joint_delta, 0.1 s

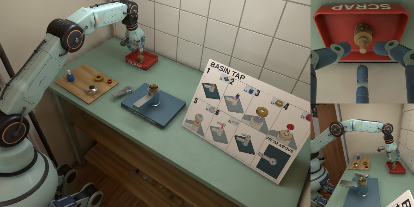R joints -2 42 46 -1 65 -59, 701 23 92, 26 1 -96, 46 88 13, 36, tips 0 -26 147, 23 13 147, -22 13 147. Torso joints 143. Base. Camera -186 -751 823, 58 43 -69, 60 -80 0

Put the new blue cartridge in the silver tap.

R489458542493512596487t500505499i495497498m505497499
